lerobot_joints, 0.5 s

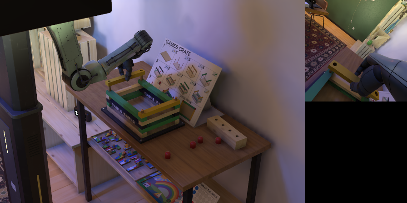R joints 1 5 105 39 -105 -77, 485 118 167, 0 1 -100, 3 100 1, 8, tips 20 38 148, 21 77 150, 8 54 76, -13 52 68. Torso joints 825. Base. Camera -665 -1613 1289, 52 68 -52, 80 -60 0
{"j1.pos": 1.1, "j2.pos": 4.7, "j3.pos": 105.4, "j4.pos": 39.1, "j5.pos": -104.6, "j6.pos": -77.4, "grip.pos": 7, "thumb_x.pos": 20.0, "thumb_y.pos": 37.7, "thumb_z.pos": 148.3, "index_x.pos": 20.6, "index_y.pos": 76.5, "index_z.pos": 149.7, "middle_x.pos": 8.3, "middle_y.pos": 53.8, "middle_z.pos": 75.7, "ring_x.pos": -13.3, "ring_y.pos": 52.1, "ring_z.pos": 67.7, "t1.pos": 825.2, "forward.pos": 0.0, "left.pos": 0.0, "turn_left.pos": 0.0}

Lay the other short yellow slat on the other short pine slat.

{"j1.pos": 1.0, "j2.pos": 4.4, "j3.pos": 104.8, "j4.pos": 38.8, "j5.pos": -103.8, "j6.pos": -78.0, "grip.pos": 0, "thumb_x.pos": 21.7, "thumb_y.pos": 59.5, "thumb_z.pos": 140.9, "index_x.pos": 24.3, "index_y.pos": 55.3, "index_z.pos": 142.3, "middle_x.pos": 8.2, "middle_y.pos": 53.9, "middle_z.pos": 76.0, "ring_x.pos": -13.3, "ring_y.pos": 52.2, "ring_z.pos": 67.7, "t1.pos": 825.2, "forward.pos": 0.0, "left.pos": 0.0, "turn_left.pos": 0.0}
